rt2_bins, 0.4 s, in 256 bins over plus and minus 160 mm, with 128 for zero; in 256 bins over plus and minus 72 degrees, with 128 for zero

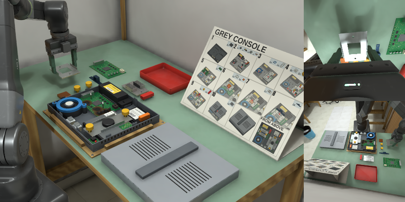R 477 291 67, 0 -1 -100, 99 -13 0, 79. Base. Camera -286 -892 734, 63 58 -52, 68 -73 0

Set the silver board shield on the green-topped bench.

0 128 129 93 128 128 128 95 128 128 128
